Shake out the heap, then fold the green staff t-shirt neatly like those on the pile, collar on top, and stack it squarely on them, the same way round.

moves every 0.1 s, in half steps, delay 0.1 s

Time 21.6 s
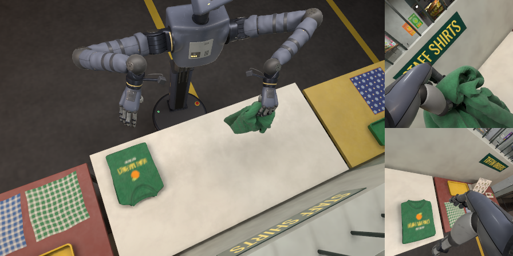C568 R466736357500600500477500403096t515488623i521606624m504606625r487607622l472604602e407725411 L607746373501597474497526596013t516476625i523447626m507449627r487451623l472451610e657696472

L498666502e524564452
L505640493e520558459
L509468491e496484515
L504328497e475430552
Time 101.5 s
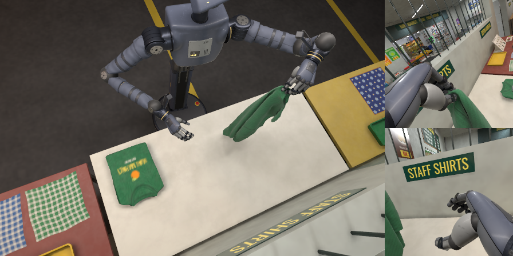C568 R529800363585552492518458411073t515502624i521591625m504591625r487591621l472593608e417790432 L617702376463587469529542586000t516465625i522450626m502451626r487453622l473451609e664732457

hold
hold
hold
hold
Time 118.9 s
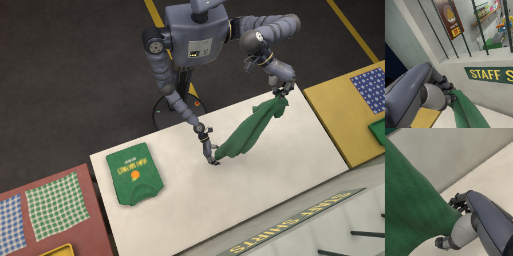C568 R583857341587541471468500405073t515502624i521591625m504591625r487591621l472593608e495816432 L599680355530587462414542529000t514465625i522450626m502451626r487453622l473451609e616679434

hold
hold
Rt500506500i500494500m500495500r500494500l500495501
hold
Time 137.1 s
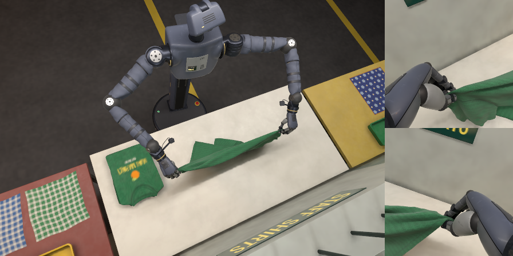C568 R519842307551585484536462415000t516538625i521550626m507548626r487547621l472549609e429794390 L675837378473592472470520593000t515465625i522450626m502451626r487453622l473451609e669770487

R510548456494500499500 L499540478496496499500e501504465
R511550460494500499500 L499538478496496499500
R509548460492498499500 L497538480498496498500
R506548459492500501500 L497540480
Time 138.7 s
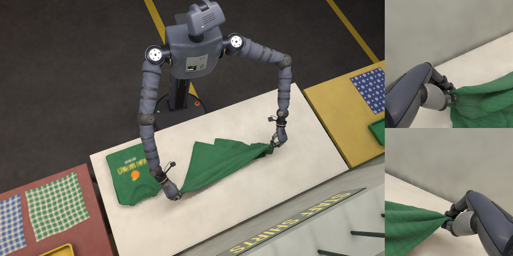C568 R524874284552581473539450423000t516538625i521550626m507548626r487547621l472549609e471802376 L672862366477591465464526590000t515465625i522450626m502451626r487453622l473451609e667785472

L500502500
hold
hold
hold
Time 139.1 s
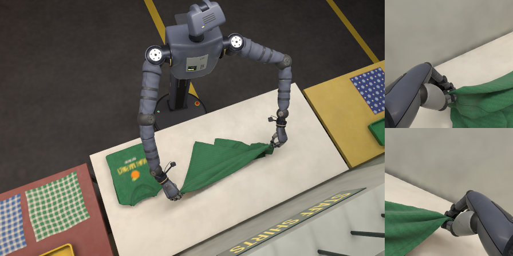C568 R524874284552581473539450423000t516538625i521550626m507548626r487547621l472549609e471802376 L672863366477591465464526590000t515465625i522450626m502451626r487453622l473451609e666785472

hold
Rt503536481i497480490m498489493r500501500l500501500
Rt501521490i499493496m498501497r499509501l498509501
Rt499494498i500513500m498517500r499518501l498521501
Rt498479500i500523500m497525500r500527501l500527500
Rt498475500i499523499m498525500r500520500
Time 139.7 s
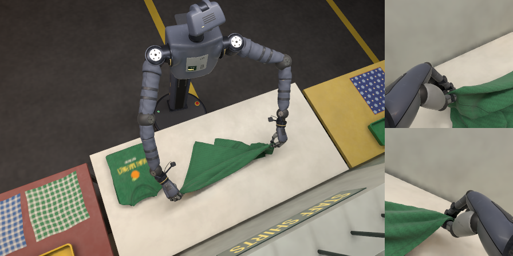C568 R524874284552581473539450423012t516534624i522560626m505562626r486563623l471567611e471802376 L672863366477591465464526590000t515465625i522450626m502451626r487453622l473451609e666785472

Rt499481500i499517499m499514499r501511499
Rt500494500i499507500r501505499l501504499
Ri500502500m500501500
hold
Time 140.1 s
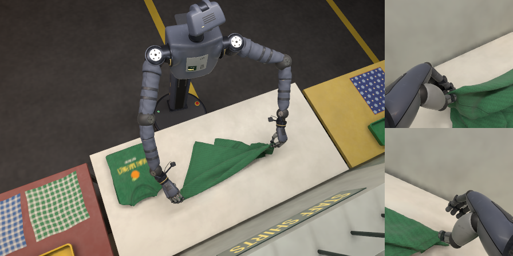C568 R524874284552581473539450423045t515517625i521577625m504576625r488576622l472578609e471802376 L672863366477591465464526590000t515465625i522450626m502451626r487453622l473451609e666785472

Ri500499500r500501500
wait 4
R494494501500502502500
R478474503503508506500
R463454507505512509500
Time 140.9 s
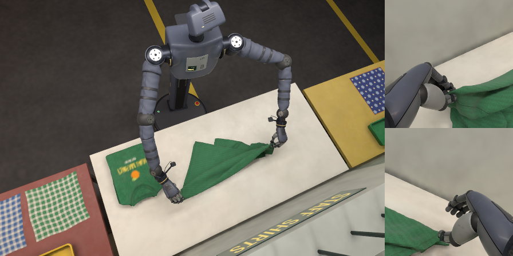C568 R522872284549583473538451421044t515517625i521576625m504576625r488577622l472578609e465799375 L673863366477591465464526590000t515465625i522450626m502451626r487453622l473451609e666785472

R463454511505512509500
R478472513503512508500
R492482517503506506500
R508490525507500505500
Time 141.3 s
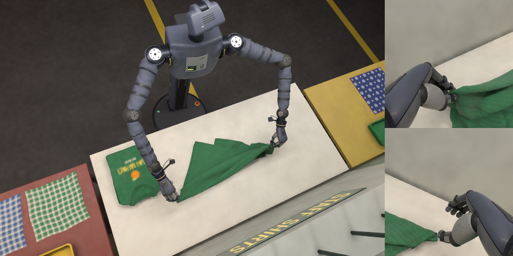C568 R516865287542586472534456417044t515517625i521576625m504576625r488577622l472579609e449796379 L672863366477591465464526590000t515465625i522450626m502451626r487453622l473451609e666785472

R505488520505502503500
R488484518503510506500e468566545
R484480529505516509500e470564549
R496480545507518509500
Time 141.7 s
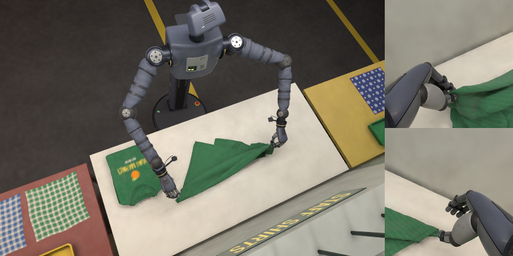C568 R516862291537589473532461414044t515517625i521576625m504576625r488577622l472579609e443809388 L672863366477591465464526590000t515465625i522450626m502451626r487453622l473451609e667785472

R508484559507520509500
R520486570508520511500
R529488579510518511500 L502500500
R534490582512518510500
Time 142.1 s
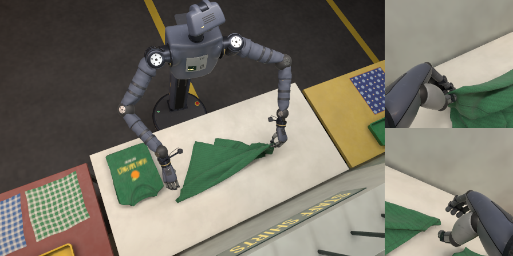C568 R518859305526593474521469407044t515517625i521576625m504576625r488577622l472579609e440818396 L672863366477591465464526590000t515465625i522450626m502451626r487453622l473451609e667785472

R536492586512518510500
R541494587512518510500
R542498583512518510500
R541500579512516510500e540520498
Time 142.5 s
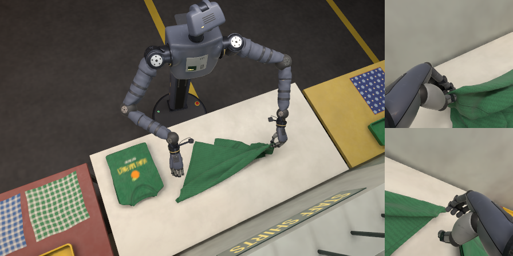C568 R525857324516596479509477403044t515517625i521576625m504576625r488577622l472579609e446824398 L672863366477591465464526590000t515465625i522450626m502451626r487453622l473451609e667785472

R539502575511514509500e540518498
R538506571509512507500e540520500
R538512569509510505500
R538516567507508505500
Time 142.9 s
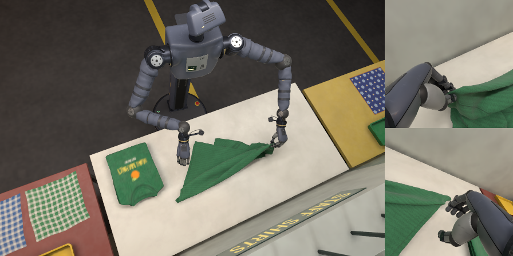C568 R533858340508598484499484401044t515517625i521576625m504576625r488577622l472579609e454829399 L672863366477591465464526590000t515465625i522450626m502451626r487453622l473451609e666785472

R537522565507508505500
R537528565507508505500
R537534563507508505500
R539538561506510503500
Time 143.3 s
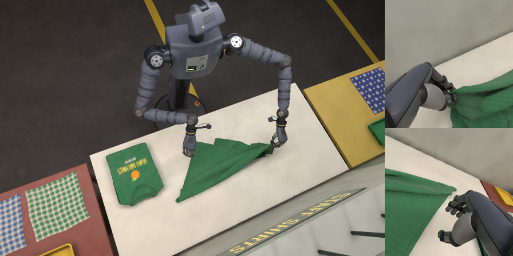C568 R542864356504599489492489401044t515517625i521576625m504576625r488577622l472579609e464835403 L673863366477591465464526590000t515465625i522450626m502451626r487453622l473451609e667785472

R541540561506510503500
R541544559506510503500e550522523
R542546557506510503500e549516519
R537544551505508503500e545510516
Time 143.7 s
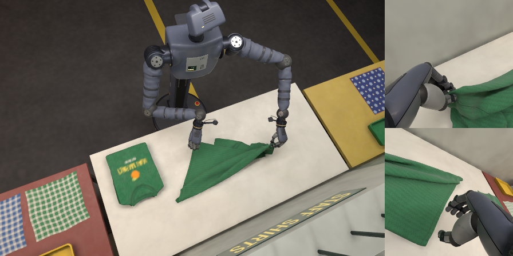C568 R551874369501600493484494402044t515517625i521576625m504576625r488577622l472579609e475840408 L673863366477591465464526590000t515465625i522450626m502451626r487453622l473451609e667785472

R523526531503504504500e527504508
hold
hold
hold
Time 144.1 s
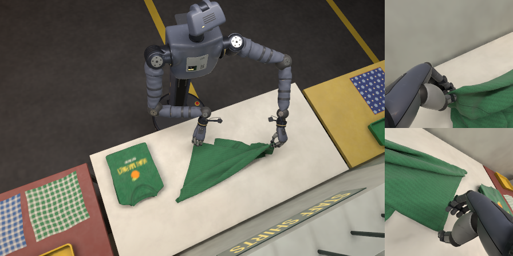C568 R554877373499600494482494402044t515517625i521576625m504576625r488577622l472579609e479841409 L673863366477591465464526590000t515465625i522450626m502451626r487453622l473451609e666785472

hold
R500512500
R500526502
R498530502
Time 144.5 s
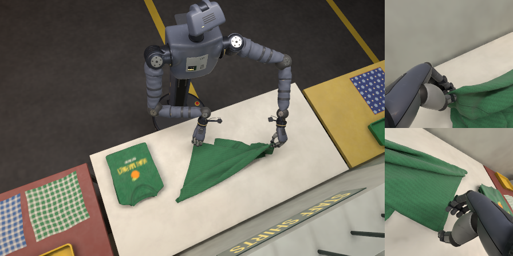C568 R554879373499600495482494402044t515517625i521576625m504576625r488577622l472579609e478841410 L673863366477591465464526590000t515465625i522450626m502451626r487453622l473451609e666785472

R498530502502500498500
R498530502
R498528500
R500516500
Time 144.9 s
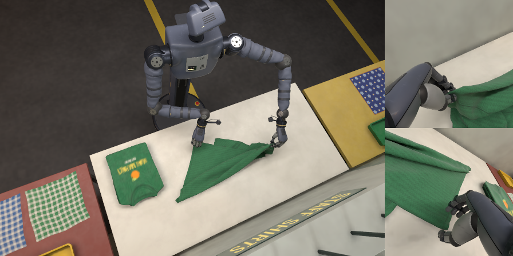C568 R554886374500600495482495402044t515517625i521576625m504576625r488577622l472579609e478843412 L672863366477591465464526590000t515465625i522450626m502451626r487453622l473451609e666785472

R500506500
hold
hold
hold
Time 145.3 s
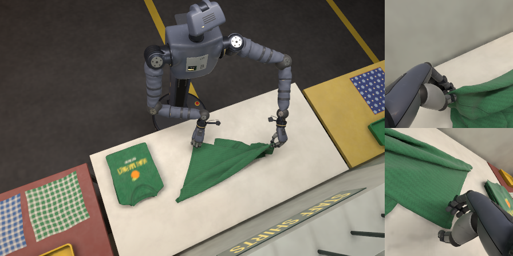C568 R554887374500600495482495402044t515517625i521576625m504576625r488577622l472579609e478843412 L673863366477591465464526590000t515465625i522450626m502451626r487453622l473451609e666785472

R500502500
R500504500
R500506500
R500506500
R500506500
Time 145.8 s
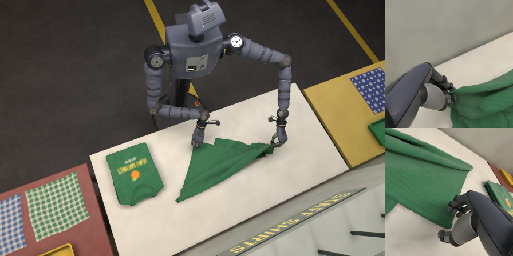C568 R554888374500600495482495402044t515517625i521576625m504576625r488577622l472579609e478843412 L673863366477591465464526590000t515465625i522450626m502451626r487453622l473451609e666785472

R500506500
R500506500
R500506500
R500506500
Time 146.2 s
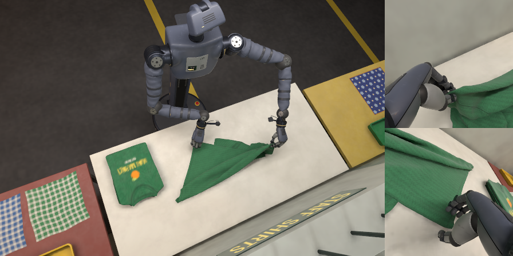C568 R554890374500600495482495402044t515517625i521576625m504576625r488577622l472579609e478843413 L673863366477591465464526590000t515465625i522450626m502451626r487453622l473451609e666785472

R498506500
R498506500
R500506500
R500506500
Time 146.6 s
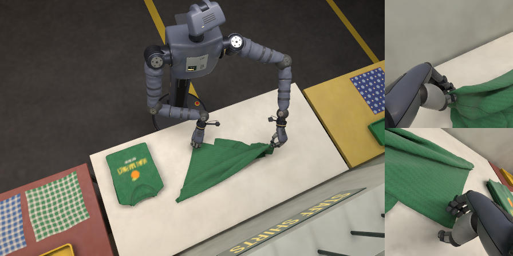C568 R554891373500600495482495402044t515517625i521576625m504576625r488577622l472579609e478843413 L672863366477591465464526590000t515465625i522450626m502451626r487453622l473451609e666785472

R500506500
R498508500
hold
hold
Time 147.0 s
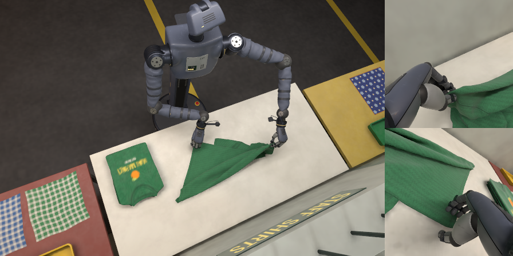C568 R554891374500600496482496402044t515518624i521576625m504576625r488577622l472579609e478843413 L672863366477591465464526590000t515465625i522450626m502451626r487453622l473451609e666785472

hold
hold
Rt501500500
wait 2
R500508498502502502500
R500510498508502503500t501500500
R498508498508500501500
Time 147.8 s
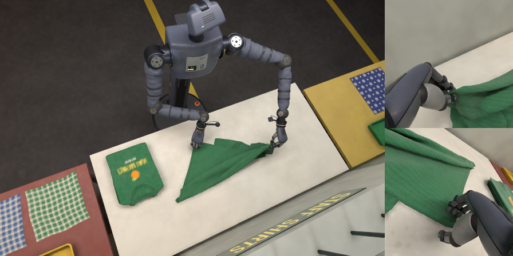C568 R554892373500600499481499402043t515517624i521576625m504576625r488577622l472579609e479843413 L672863366477591465464526590000t515465625i522450626m502451626r487453622l473451609e666785472

R498508500
Rm500500501
hold
Rt499500500m500501501
Ri501501501
Ri501502501
hold
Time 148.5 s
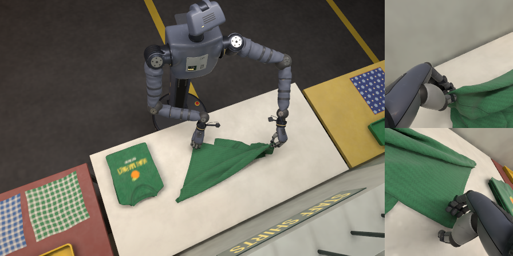C568 R554891373500600499482499402043t515517624i521576626m504576625r488577622l472579609e478843413 L672863366477591465464526590000t515465625i522450626m502451626r487453622l473451609e666785472

hold
Rt500505500i500495500m500496500r500495500l500495500
Ri500494500
Rt500505500m500495500r500495500l500495500
Rt500504500i500494500m500496500r500495500l500495500
R499510504504500501500t500504500i500494500m500496500r500495500l500495500
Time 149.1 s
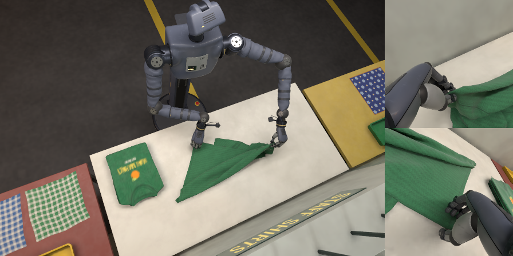C568 R554891373500600499482499402033t515523624i521571626m504571625r488571622l472573609e478843413 L672863366477591465464526590000t515465625i522450626m502451626r487453622l473451609e666785472

Rt500504500i500494500m500496500r500495500l500495500
Rt500504500i500494499m500496500r500495500l500495500
Rt500504500i500493500m500496501r500495500l500495500
R499508504t500504500i500494500m500496500r500495500l500495500
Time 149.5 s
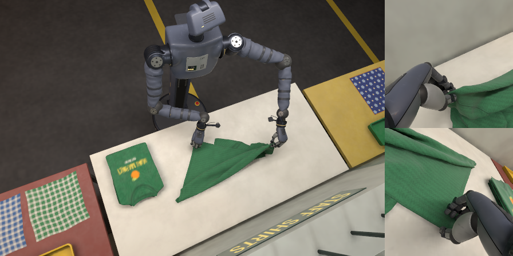C568 R554892373500600499481499402023t515527624i521566625m504566625r488564622l472566609e478843413 L672863366477591465464526590000t515465625i522450626m502451626r487453622l473451609e666785472

R499508504t500505500m500496500r500495500l500495500
Rt500505500i500494500m500495500r500495500l500495500
Rt500505500i500494500r500495500l500495500
Rt500505500i500494500m500496500r500495500l500495500
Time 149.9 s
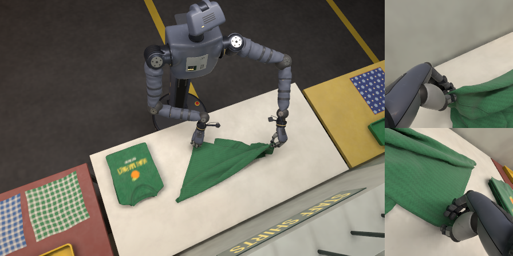C568 R554891373500600500481500402013t515532625i521560626m504561625r488558622l472560609e478843413 L672863366477591465464526590000t515465625i522450626m502451626r487453622l473451609e666785472

R498510502t500505500i500493500m500495500r500495500l500495500
Rt500505500i500493500m500495500r500495500l500495500
Rt500505500m500495500r500495500l501495500
R499510504t499506500i500499499m500495500r500495500l501495500
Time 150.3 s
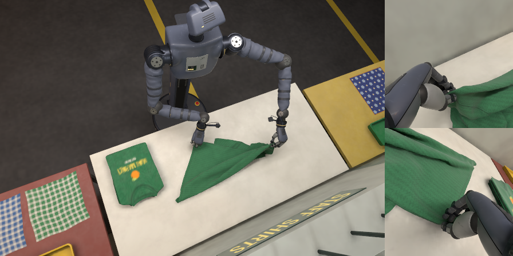C568 R554891373500600500481500402002t516537625i521554627m504556625r488552622l472554609e479843413 L672863366477591465464526590000t515465625i522450626m502451626r487453622l473451609e666785472

Rt499506500i500501499m500495500r500494500l500495500
Rt499508499i500501499m500495500
Rt500506498i500497499m500499499l500498500
Rt501519493i499488496m500496498
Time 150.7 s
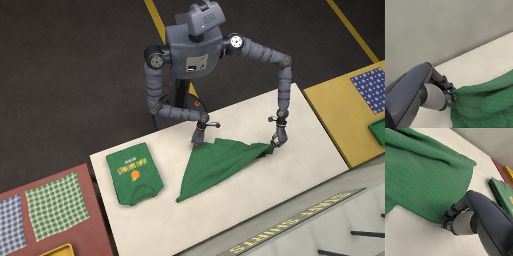C568 R554891373500600500482500402000t515538626i521553626m504553626r488547622l472549609e479843413 L672863366477591465464526590000t515465625i522450626m502451626r487453622l473451609e666785472

Rt503531486i498481492m500492496
Rt504540479i497477489m501489495
Ri497477489
Rm501490495
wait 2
R498508502
hold
